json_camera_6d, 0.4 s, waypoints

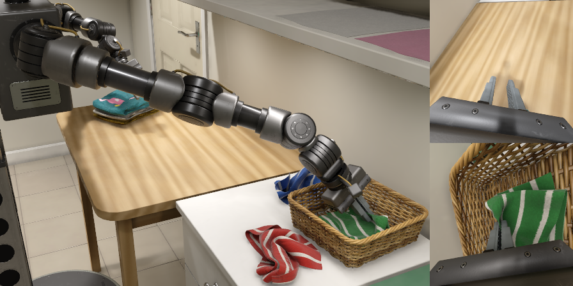R 368 174 1200, 62 70 35, -68 71 -21, 3. L -270 -179 1801, 57 81 -9, -79 52 -33, 25. Camera 691, -2 -91 -40
{"right": {"position": [0.368, 0.174, 1.200], "rotation": [0.392, 0.110, -0.913, -0.678, 0.705, -0.207], "gripper": 0.003}, "left": {"position": [-0.270, -0.179, 1.801], "rotation": [0.222, -0.259, -0.940, -0.788, 0.521, -0.329], "gripper": 0.025}}

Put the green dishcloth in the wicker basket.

{"right": {"position": [0.367, 0.173, 1.199], "rotation": [0.392, 0.111, -0.913, -0.679, 0.704, -0.206], "gripper": 0.040}, "left": {"position": [-0.270, -0.179, 1.801], "rotation": [0.222, -0.259, -0.940, -0.788, 0.520, -0.330], "gripper": 0.025}}
